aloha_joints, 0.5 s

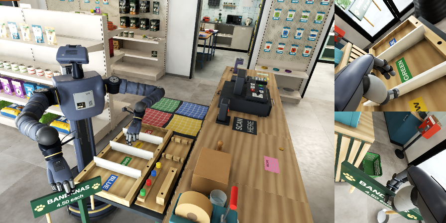R joints 95 22 -71 37 68 -70 12, 781 -259 253, 0 0 -100, 100 4 0, 6, tips 14 36 124, 23 57 125, 6 56 124, -10 42 56, -22 42 51. L joints 68 63 -70 123 75 -54 9, 473 157 116, 6 -5 -100, -63 77 -8, 29, tips 15 -25 125, 24 -69 126, 6 -69 126, -10 -40 66, -21 -39 60. Torso joints 633. Base. Camera 1440 -309 929, -70 52 -49, 58 82 5
[1.187, 1.095, -1.227, 2.152, 1.306, -0.950, 0.164, 0.30, 0.015, -0.025, 0.125, 0.024, -0.069, 0.126, 0.006, -0.069, 0.126, -0.010, -0.040, 0.066, -0.021, -0.039, 0.060, 1.656, 0.383, -1.239, 0.647, 1.195, -1.214, 0.203, 0.06, 0.014, 0.036, 0.124, 0.023, 0.057, 0.125, 0.006, 0.056, 0.124, -0.010, 0.042, 0.056, -0.022, 0.042, 0.051, 0.633, 0.000, 0.000, 0.000]

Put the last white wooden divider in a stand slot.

[1.269, 0.988, -1.201, 2.089, 1.185, -1.121, 0.474, 0.31, 0.015, -0.025, 0.125, 0.024, -0.068, 0.126, 0.006, -0.069, 0.126, -0.010, -0.040, 0.066, -0.021, -0.040, 0.059, 1.620, 0.508, -1.252, 1.101, 1.128, -1.330, 0.521, 0.00, 0.019, 0.074, 0.104, 0.021, 0.043, 0.119, 0.004, 0.035, 0.111, -0.010, 0.043, 0.056, -0.021, 0.042, 0.051, 0.633, 0.000, 0.000, 0.000]
